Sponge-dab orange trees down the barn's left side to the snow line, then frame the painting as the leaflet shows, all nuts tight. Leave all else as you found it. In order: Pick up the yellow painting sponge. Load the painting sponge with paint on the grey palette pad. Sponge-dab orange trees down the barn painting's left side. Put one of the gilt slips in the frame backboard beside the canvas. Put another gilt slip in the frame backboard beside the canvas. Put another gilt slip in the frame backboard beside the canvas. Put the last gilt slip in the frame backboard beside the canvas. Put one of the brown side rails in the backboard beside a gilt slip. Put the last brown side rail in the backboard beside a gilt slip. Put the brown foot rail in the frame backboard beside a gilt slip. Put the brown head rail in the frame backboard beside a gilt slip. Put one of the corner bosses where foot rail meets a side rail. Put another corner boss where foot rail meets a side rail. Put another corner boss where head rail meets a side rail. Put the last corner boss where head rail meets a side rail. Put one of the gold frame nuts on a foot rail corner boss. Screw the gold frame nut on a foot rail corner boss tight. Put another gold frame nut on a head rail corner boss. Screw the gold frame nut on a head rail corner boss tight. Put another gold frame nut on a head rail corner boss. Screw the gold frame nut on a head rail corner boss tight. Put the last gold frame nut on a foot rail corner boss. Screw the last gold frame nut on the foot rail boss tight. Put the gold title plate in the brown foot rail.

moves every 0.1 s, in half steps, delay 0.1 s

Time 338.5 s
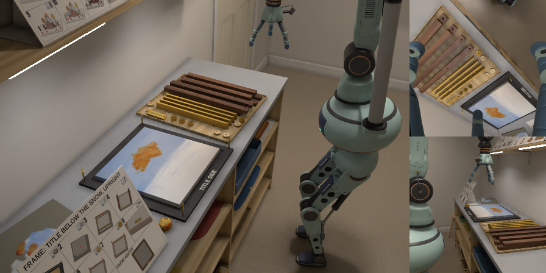C536 R566684670500600500483500401142t500418647i571541647m429541647e647598649

R509510528500508500500t500512500i490494500m510494500
R519522554500516500500t500511500i491495500m509495500
R528534581500524500500t500507499i491495499m509495499
R533544601500530500500t500506500i491495500m509495500
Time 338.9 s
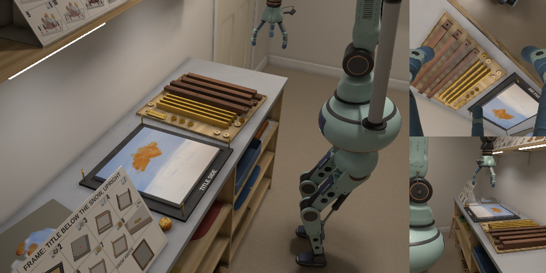C536 R569688679501600500474500403122t500431647i560535647m440535647e646598649

R537548607502532500500t500505500i491495500m509495500
R545550609502534500500t500506500i490494500m510494500
R553548605502534500500t500507500i490494500m510494500
R560548601504532500500t500508500i490494500m510494500
